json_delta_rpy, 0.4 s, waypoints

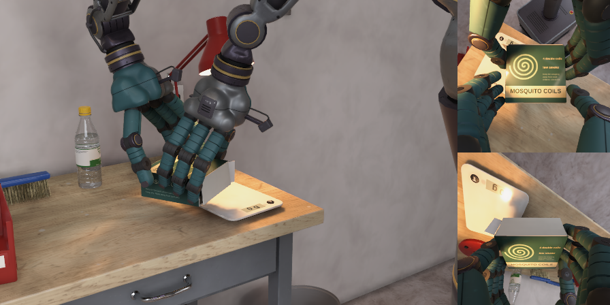R 599 481 122, 21 27 -94, -80 60 0, 144, tips 0 -92 232, 37 80 234, 0 80 234, -37 80 234. L 655 538 135, -25 -32 -91, -79 61 0, 164, tips 0 101 232, 37 -92 235, 0 -92 234, -37 -91 234. Camera -719 715 578, 93 -22 -29, -23 -97 -1

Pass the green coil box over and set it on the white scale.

{"right": {"position": {"x": 7.7, "y": -8.7, "z": -1.9}, "rotation": {"roll": -0.1, "pitch": 0.1, "yaw": -2.4}, "grip": 0.64, "thumb": {"thumb_x": 0.0, "thumb_y": 9.0, "thumb_z": 0.9}, "index": {"index_x": 0.0, "index_y": -5.4, "index_z": 0.2}, "middle": {"middle_x": 0.0, "middle_y": -5.5, "middle_z": 0.2}, "ring": {"ring_x": 0.0, "ring_y": -5.4, "ring_z": 0.2}}, "left": {"position": {"x": 11.9, "y": 11.3, "z": 64.4}, "rotation": {"roll": -0.1, "pitch": 0.0, "yaw": 0.1}, "grip": 0.93, "thumb": {"thumb_x": 0.0, "thumb_y": 10.1, "thumb_z": 0.0}, "index": {"index_x": 0.0, "index_y": -15.9, "index_z": 0.0}, "middle": {"middle_x": 0.0, "middle_y": -15.1, "middle_z": 0.0}, "ring": {"ring_x": 0.0, "ring_y": -15.7, "ring_z": 0.0}}}
